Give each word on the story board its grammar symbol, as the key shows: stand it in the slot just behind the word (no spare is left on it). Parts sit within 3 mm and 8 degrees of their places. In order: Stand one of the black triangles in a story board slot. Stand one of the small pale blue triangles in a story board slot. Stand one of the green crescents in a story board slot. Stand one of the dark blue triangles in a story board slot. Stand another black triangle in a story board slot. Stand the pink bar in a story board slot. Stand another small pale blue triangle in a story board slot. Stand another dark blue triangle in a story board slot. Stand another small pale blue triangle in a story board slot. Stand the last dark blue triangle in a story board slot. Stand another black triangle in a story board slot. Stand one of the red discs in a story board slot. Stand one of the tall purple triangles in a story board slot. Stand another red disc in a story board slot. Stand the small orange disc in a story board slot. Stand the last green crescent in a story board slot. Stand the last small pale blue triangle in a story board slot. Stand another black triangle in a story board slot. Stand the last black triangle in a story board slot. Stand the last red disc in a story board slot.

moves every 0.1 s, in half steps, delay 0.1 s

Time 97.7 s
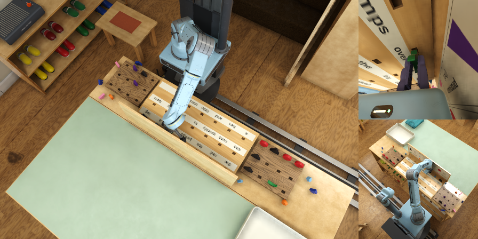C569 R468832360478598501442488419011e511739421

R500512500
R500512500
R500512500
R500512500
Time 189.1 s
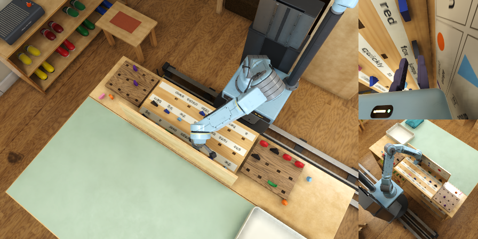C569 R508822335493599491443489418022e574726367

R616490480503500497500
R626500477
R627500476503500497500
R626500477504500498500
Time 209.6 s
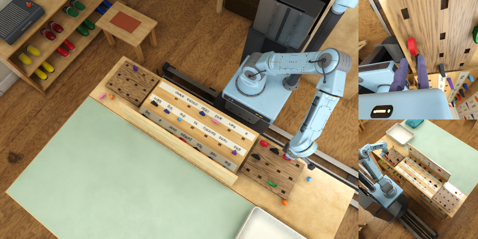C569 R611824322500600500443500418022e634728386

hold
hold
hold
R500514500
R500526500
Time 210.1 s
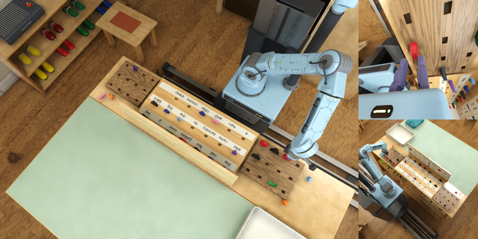C569 R611825322500600500443500418022e634729386

R500532500
R500528500
R502520501
R502512504500500500478
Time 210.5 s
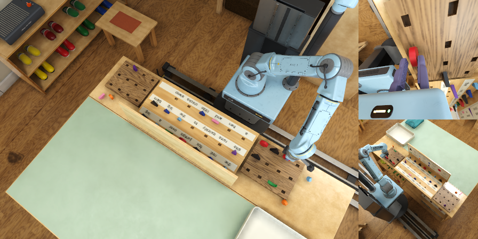C569 R611830322500600500443500418022e635731383

R500506503
hold
hold
hold
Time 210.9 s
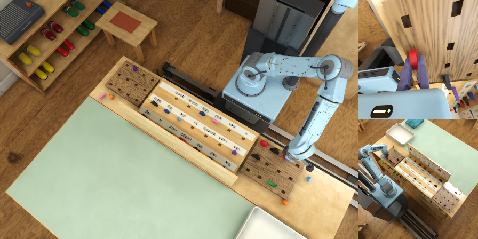C569 R612832322500600500443500418011e635732383

hold
R500496500
R497472500
R490448502
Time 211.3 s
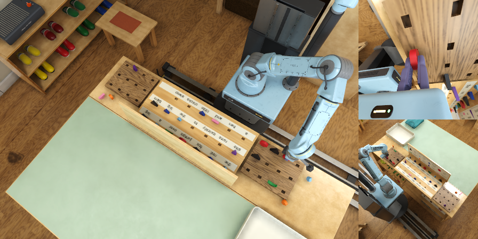C569 R612832322500600500443500418011e635731383

R458444512
R426456519
R399476527
R385492532
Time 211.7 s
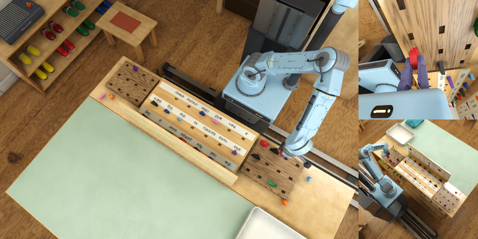C569 R600821325500600500443500418011e625722387

R379500532
R378500534e439486480
R378500534e438490477
R379500532
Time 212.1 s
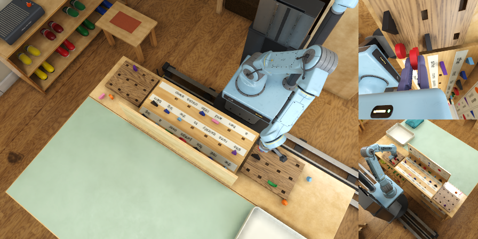C569 R574820333500600500443500418011e611719383

R378500534
R379500532
R383500530500500500500
R390504528
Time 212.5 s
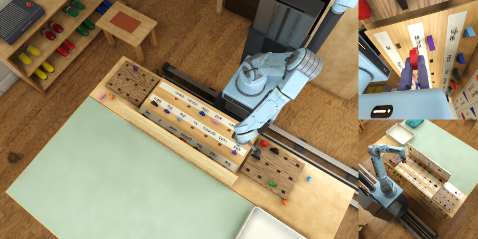C569 R551820339500600500443500418011e600718380

R422518521
R458530512
R486522504
hold
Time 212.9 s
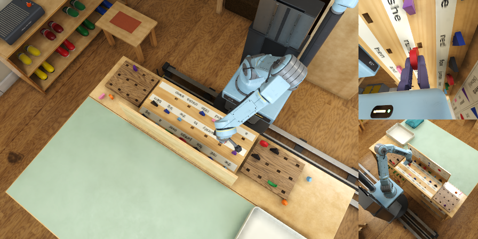C569 R534824344500600500443500418011e588720374

R500500500
hold
hold
R500502497
R497506495
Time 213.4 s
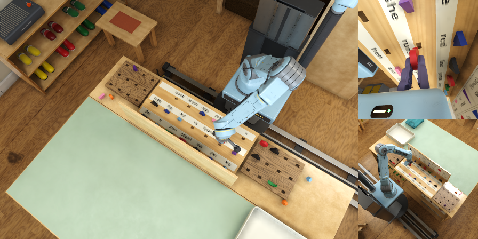C569 R533825344500600500443500418011e587720374

R495510493
R497510495502500501500
R498510496
R500508497
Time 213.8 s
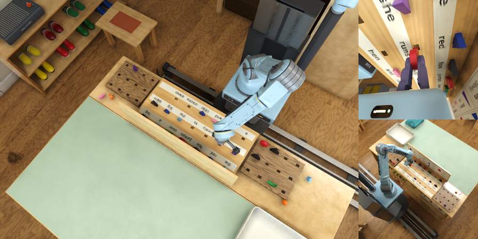C569 R532827343499600501443500418011e587722372

R498510499
R500510500
R500512500
R500512500
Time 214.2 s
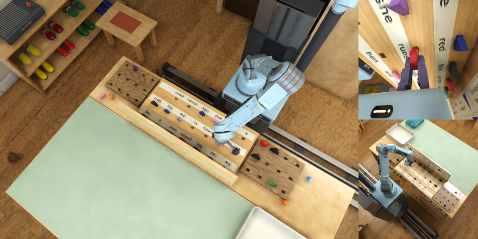C569 R532829343500600501443500418011e586723370

R500512500
R500510500
R500510500
R500508500
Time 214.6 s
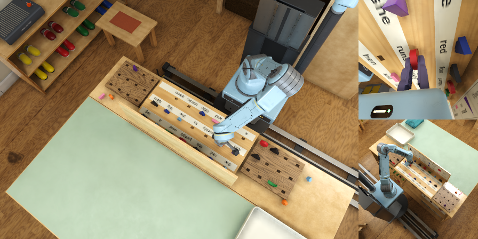C569 R532832343499600501443500418011e586724369

hold
hold
R500500500
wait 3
R500500500500500500511
hold
hold
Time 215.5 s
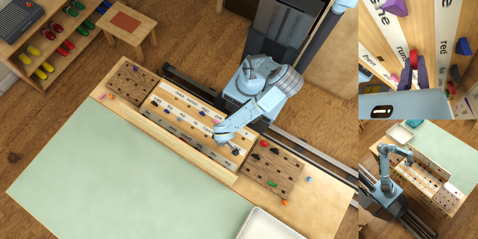C569 R532832342499600501443500418015e585724368

hold
hold
R498498499
R498492499
R500466497
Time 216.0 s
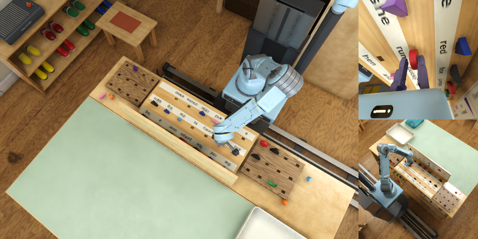C569 R532832342499600501443500418022e585724368

R509446489
R535452464499506502500
R564474436500512500500
R582492417500516500500
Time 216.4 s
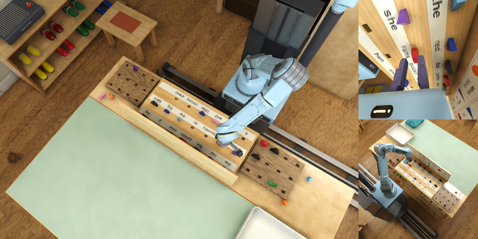C569 R537822337499600500440500420022e590721373

R587504408500516500500
R592508405500516500500
R591508407500516500500
R590508408498516499500
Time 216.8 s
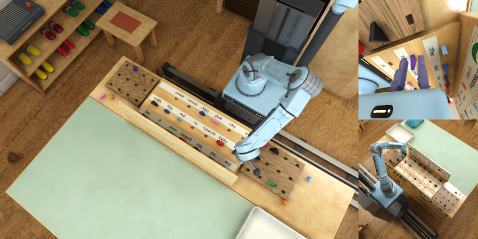C569 R556823317499600501431500428022e604728368

R591510407497516500500e557554469
R591508407497518500500e554558470
R593508408498518499500e545562468
R588508407498516499500
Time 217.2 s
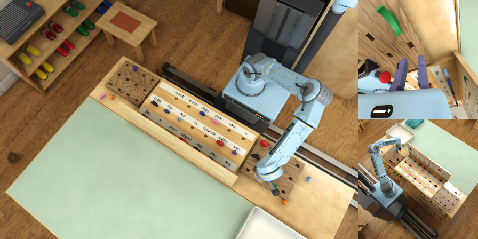C569 R576824297499600500422500437022e616739361

R588508407500516500500
R588508410500516500500
R581512416498514499500
R554520441497510500500
